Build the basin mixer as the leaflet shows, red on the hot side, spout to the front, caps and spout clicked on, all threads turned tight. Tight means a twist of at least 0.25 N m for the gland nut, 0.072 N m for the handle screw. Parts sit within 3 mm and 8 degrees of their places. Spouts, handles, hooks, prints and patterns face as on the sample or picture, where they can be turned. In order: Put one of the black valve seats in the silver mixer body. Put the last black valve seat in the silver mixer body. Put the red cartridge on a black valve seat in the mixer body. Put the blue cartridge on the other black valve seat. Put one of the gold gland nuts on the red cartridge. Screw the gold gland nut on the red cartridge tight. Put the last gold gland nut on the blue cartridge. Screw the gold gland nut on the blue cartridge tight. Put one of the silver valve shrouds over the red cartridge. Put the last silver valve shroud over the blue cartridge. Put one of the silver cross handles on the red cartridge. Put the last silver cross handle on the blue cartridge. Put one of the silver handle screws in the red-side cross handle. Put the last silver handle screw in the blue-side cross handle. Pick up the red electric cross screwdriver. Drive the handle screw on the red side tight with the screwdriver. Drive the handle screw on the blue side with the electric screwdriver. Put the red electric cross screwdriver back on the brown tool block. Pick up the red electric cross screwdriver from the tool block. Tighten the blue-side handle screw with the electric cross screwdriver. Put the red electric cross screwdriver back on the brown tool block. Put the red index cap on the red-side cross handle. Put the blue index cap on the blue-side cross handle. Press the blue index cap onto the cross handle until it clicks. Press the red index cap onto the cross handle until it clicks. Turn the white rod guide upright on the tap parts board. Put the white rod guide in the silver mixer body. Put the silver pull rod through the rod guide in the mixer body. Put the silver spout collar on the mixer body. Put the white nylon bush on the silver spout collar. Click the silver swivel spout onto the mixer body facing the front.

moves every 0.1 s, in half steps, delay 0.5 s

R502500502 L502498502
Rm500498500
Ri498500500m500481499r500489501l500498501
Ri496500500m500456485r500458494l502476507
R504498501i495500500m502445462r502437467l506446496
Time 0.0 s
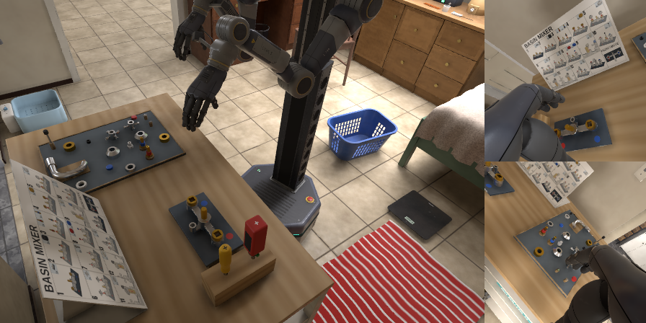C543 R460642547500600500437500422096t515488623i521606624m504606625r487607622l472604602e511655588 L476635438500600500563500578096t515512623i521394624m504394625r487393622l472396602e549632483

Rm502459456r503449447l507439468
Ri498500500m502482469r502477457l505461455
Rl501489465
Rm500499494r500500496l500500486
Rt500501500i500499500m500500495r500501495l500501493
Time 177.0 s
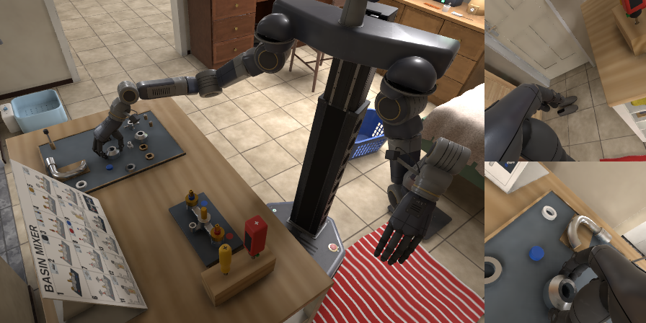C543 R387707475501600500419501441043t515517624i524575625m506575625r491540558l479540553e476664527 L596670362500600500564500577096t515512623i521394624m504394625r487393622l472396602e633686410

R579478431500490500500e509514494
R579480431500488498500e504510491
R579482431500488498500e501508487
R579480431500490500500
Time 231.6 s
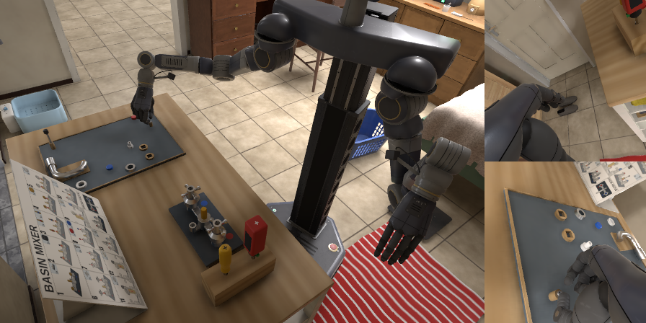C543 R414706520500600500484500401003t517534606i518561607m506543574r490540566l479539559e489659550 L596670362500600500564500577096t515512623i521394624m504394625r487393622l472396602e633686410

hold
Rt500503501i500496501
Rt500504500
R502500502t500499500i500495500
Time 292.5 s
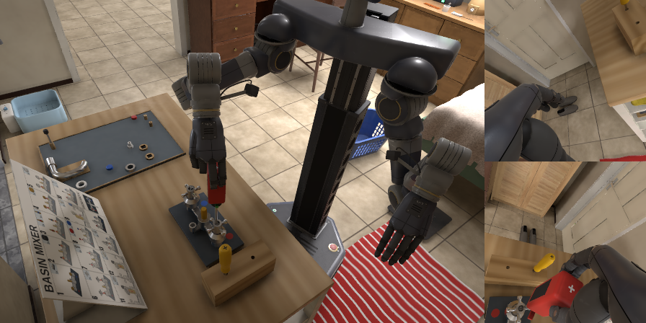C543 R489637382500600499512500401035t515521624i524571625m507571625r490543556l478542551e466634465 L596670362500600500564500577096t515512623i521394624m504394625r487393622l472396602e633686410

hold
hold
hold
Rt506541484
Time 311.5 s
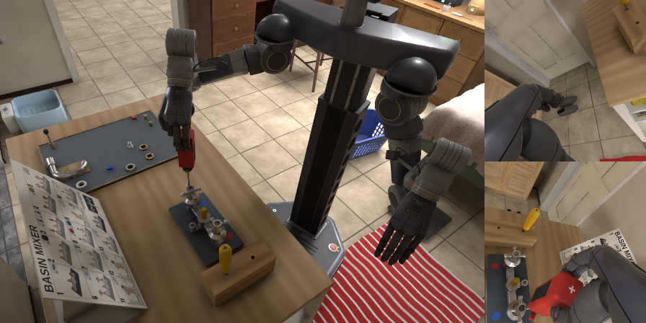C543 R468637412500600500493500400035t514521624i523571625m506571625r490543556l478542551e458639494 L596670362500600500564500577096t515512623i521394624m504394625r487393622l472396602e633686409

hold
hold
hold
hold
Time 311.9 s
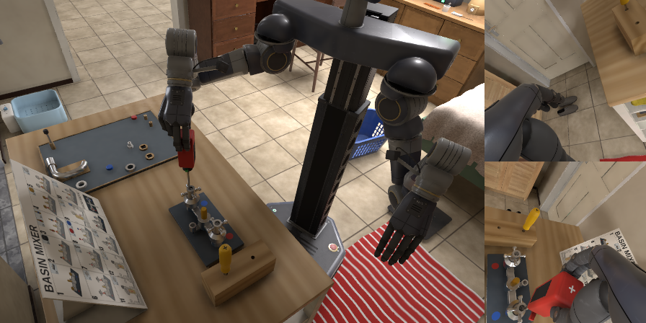C543 R468637413500600500493500400035t514521624i523571625m506571625r490543556l478542551e458639494 L596670362500600500564500577096t515512623i521394624m504394625r487393622l472396602e633686409

hold
Rt511540484m499478491
hold
hold
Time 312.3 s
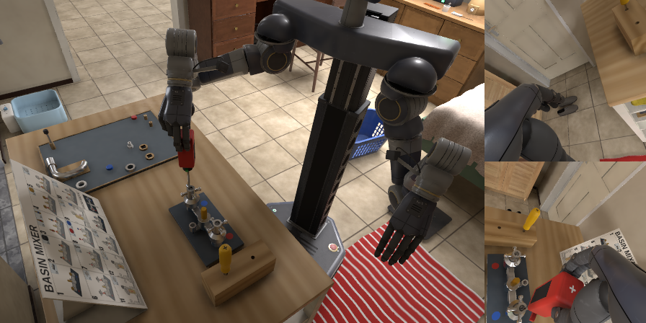C543 R468637413500600500493500400035t512521624i523571625m506572625r490543556l478542551e458639494 L596670362500600500564500577096t515512623i521394624m504394625r487393622l472396602e633686409

R500500502t513541484
R500498502
R500496502500496500500t515541484m499477491
R500494502500490500500
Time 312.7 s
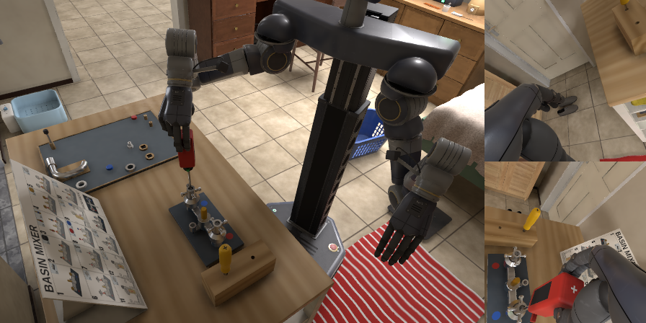C543 R468637412500600500493500400035t510521623i524570625m506573626r490543556l478542551e458639494 L596670362500600500564500577096t515512623i521394624m504394625r487393622l472396602e633686409

R498492502500490500500t521542483i497483495
R500492502500490500500
R500492502500490502500t520543483
R503490503500490502500
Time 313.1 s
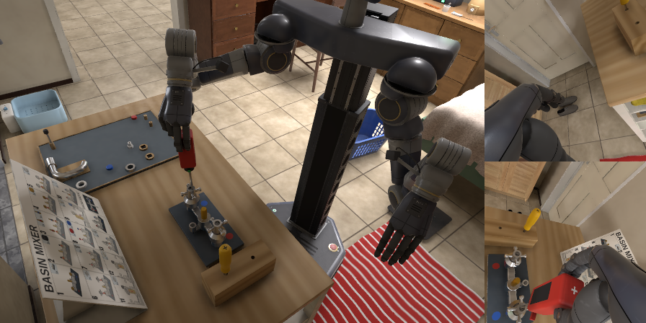C543 R468637412500600500495500400035t505521623i524568624m507573625r490543556l478542551e458639494 L596670362500600500564500577096t515512623i521394624m504394625r487393622l472396602e633686409

R503490503500492500500
R502490502500494500500t517543482i497480494
hold
hold
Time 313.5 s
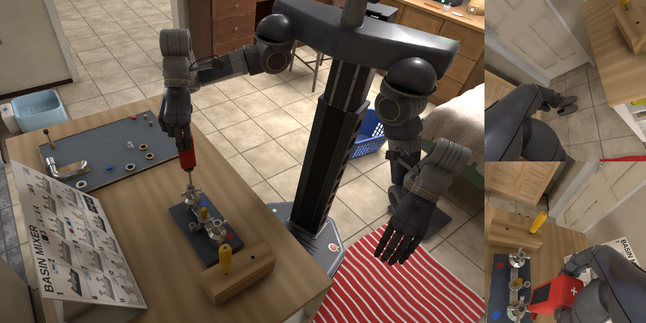C543 R468637412501600500505500400035t509521624i524569625m507573625r490543556l478542551e458639493 L596670362500600500564500577096t515512623i521394624m504394625r487393622l472396602e633686409

R505490503500496502500
R505490503500490502500
R502490502500492500500
hold
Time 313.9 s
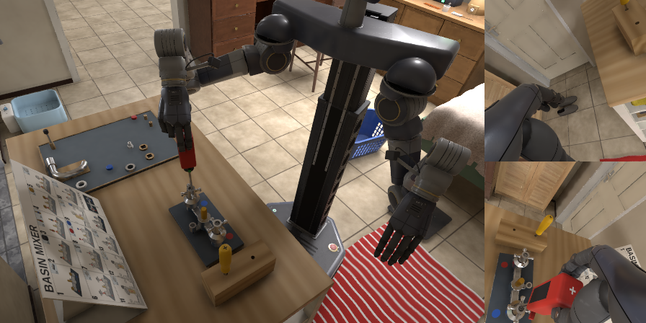C543 R468637412501600500513500401036t512520624i524570625m507572625r490543556l478542551e458639493 L596670361500600500564500577096t515512623i521394624m504394625r487393622l472396602e633686409

hold
hold
R506490501500496502500
R506490501500490502500e498490498
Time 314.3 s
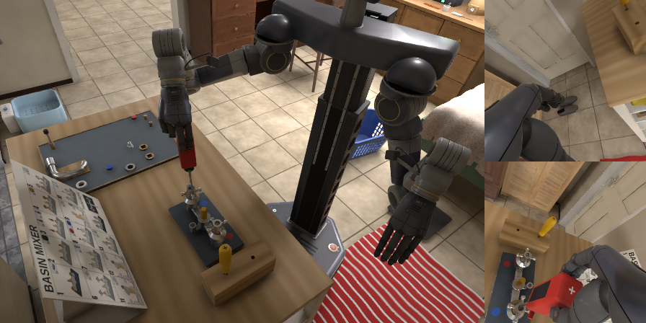C543 R468637413500600500518500402036t515520624i524570625m507571625r490543556l478542551e458639492 L596670362500600500564500577096t515512623i521394624m504394625r487393622l472396602e633686409

R506490501500492500500e498490498
hold
Rm499481492
hold
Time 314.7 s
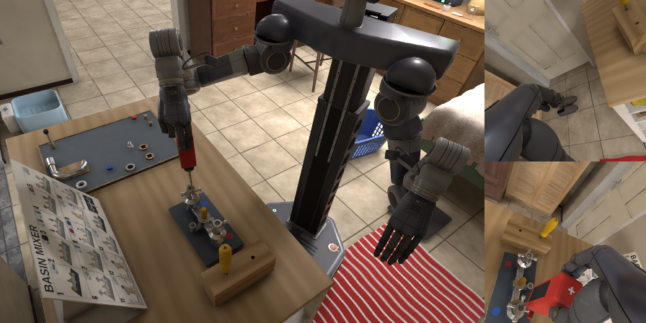C543 R467637413501600500520500402036t516520624i524570625m507571625r490543556l478542551e459640492 L596670362500600500564500577096t515512623i521394624m504394625r487393622l472396602e633686409

hold
R504492501500496502500
R504492501500488500500
hold
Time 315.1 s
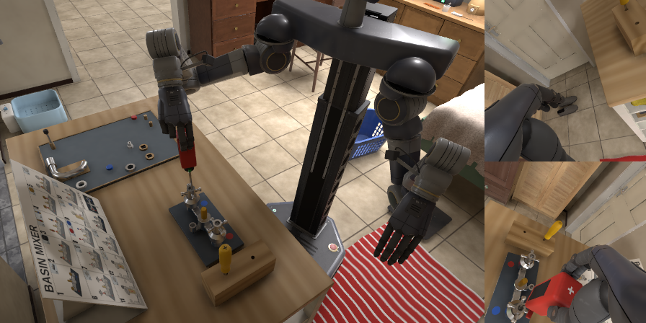C543 R467637413500600499527499404036t518519625i523570625m506570625r490543556l478542551e458639492 L596670362500600500564500577096t515512623i521394624m504394625r487393622l472396602e633686410

Rt507543482
hold
R504490501500502502500
R504490501500500502500
R504492501500494500500t506543482m499482492
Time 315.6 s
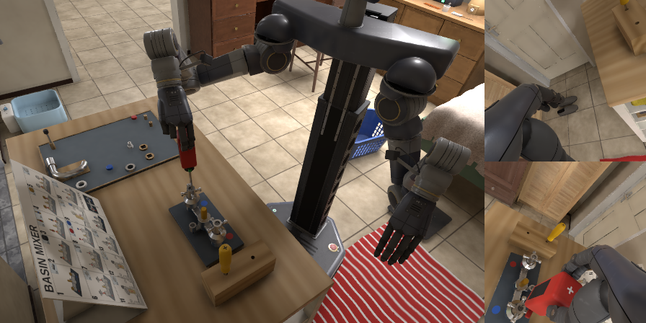C543 R467637413501600499533499405035t520519625i523570625m506570625r490543556l478542551e458639492 L596670362500600500564500577096t515512623i521394624m504394625r487393622l472396602e633686410

R505492503500488500500
Rt504543482
hold
hold
R502492502502492500500t503543483i499479493m501483493
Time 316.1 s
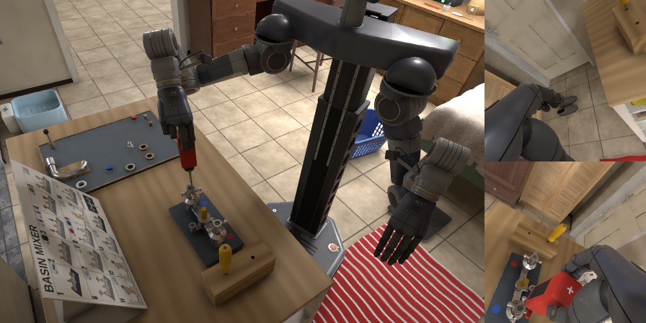C543 R467637412500600499535499406035t520519625i523570625m505569625r490543556l478542551e458639491 L596670362500600500564500577096t515512623i521394624m504394625r487393622l472396602e633686410

R502492502502486500500
R504492501500490502500
Rt501542483
hold
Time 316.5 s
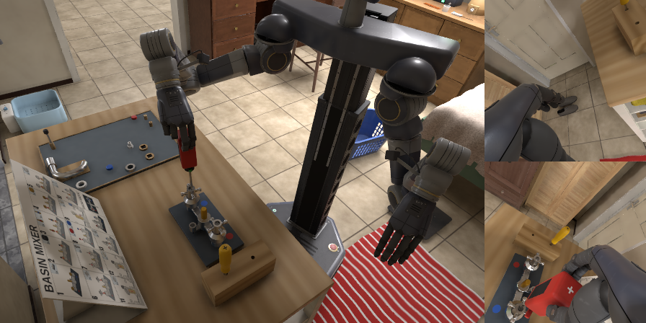C543 R468637412500600499539499408035t520520624i522571626m504569625r490543556l478542551e459639491 L596670362500600500564500577096t515512623i521394624m504394625r487393622l472396602e633686410

R503492503500500500500
R503492503500498500500t500542483
R503492503500492500500
R503492503500486500500
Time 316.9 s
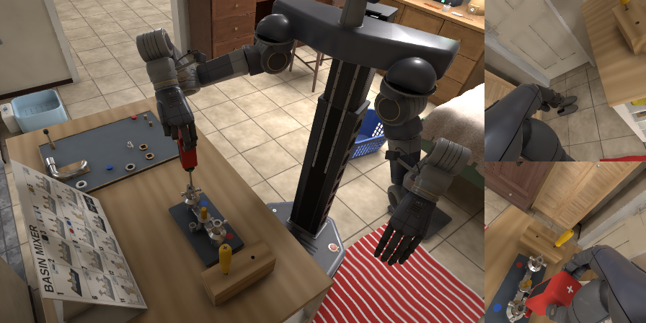C543 R468637412500600500545500411035t520520624i523571625m506570625r490543556l478542551e459638490 L596670361500600500564500577096t515512623i521394624m504394625r487393622l472396602e633686410

Rt500542483
hold
hold
R502492502500492500500m499481492e496482499
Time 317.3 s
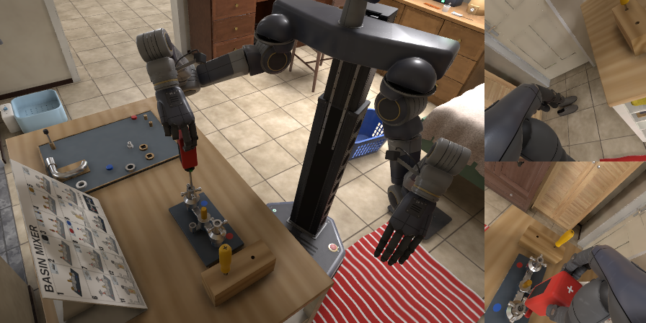C543 R468637412500600499546499411035t519520624i523571625m506570625r490543556l478542551e459638490 L596670362500600500564500577096t515512623i521394624m504394625r487393622l472396602e633686410

R502492502500484500500e495478497
Re497484497
hold
Rt501542484
